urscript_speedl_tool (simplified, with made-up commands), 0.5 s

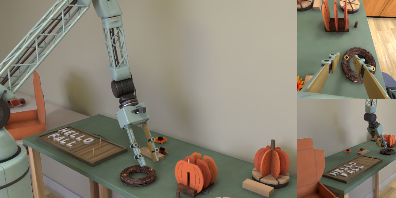R -21 686 1416, 32 85 -42, -80 0 -60, 55. Camera 760, -1 28 96, 100 3 0

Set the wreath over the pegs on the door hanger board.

speedl(in_tool([-0.035, 0.002, 0.053, 0.01, 0.00, -0.01]), a=5)
rq_move(175)
